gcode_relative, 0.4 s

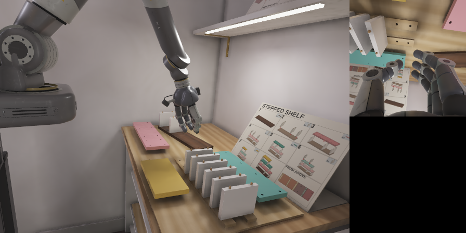R 608 -22 168, 31 -8 -95, 10 99 -5, 22, tips 0 -24 176, 30 22 178, 0 22 178, -30 22 178. Base. Camera 122 -715 419, 48 84 -25, 88 -48 6

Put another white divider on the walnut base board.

G91 G1 X-27.2 Y-76.6 Z-8.7 A-1.3 B0.6 C-2.5 S22.7
